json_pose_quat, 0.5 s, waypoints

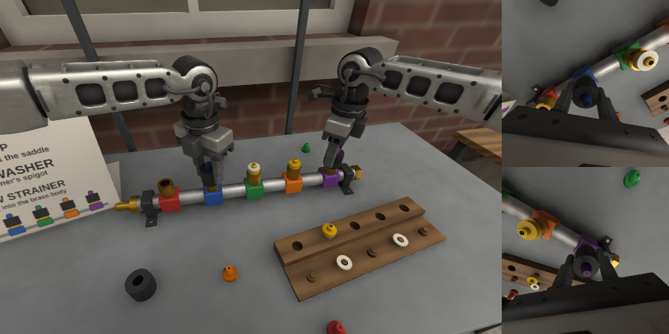R 535 -239 918, 0 0 -100, 77 -63 0, 40. L 496 57 919, 0 0 -100, -60 -80 0, 40. Base. Camera 126 -6 1252, 76 -6 -65, -8 -100 0
{"right": {"position": [0.535, -0.239, 0.918], "rotation": [0.000, -0.904, -0.428, -0.001], "gripper": 0.040}, "left": {"position": [0.496, 0.057, 0.919], "rotation": [0.001, 0.949, -0.314, -0.001], "gripper": 0.040}, "base": [0.000, 0.000, 0.000]}

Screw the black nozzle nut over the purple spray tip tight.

{"right": {"position": [0.531, -0.238, 0.918], "rotation": [0.000, -0.989, 0.147, 0.000], "gripper": 0.034}, "left": {"position": [0.496, 0.056, 0.919], "rotation": [0.000, 0.649, -0.761, -0.003], "gripper": 0.034}}
